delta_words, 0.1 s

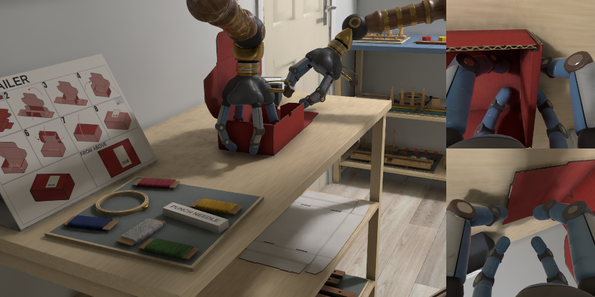R 211 432 1684, -68 70 -22, -62 -70 -35, 61, tips 0 -40 178, 40 0 179, 0 40 179, -40 0 179. L 41 463 1339, -4 100 -8, 32 -6 -95, 56, tips 0 40 179, 37 0 177, 0 -36 177, -39 0 179. Base. Camera 485, -2 33 94, 100 5 0

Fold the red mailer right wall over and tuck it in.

R left 1 down 11 near 3 tipaway 0 open 1t500500500i500500500m500500500r499500500 L down 7 near 1 tipnear 1 open 12t500500500i509499505m501488504r500500500 B500500500
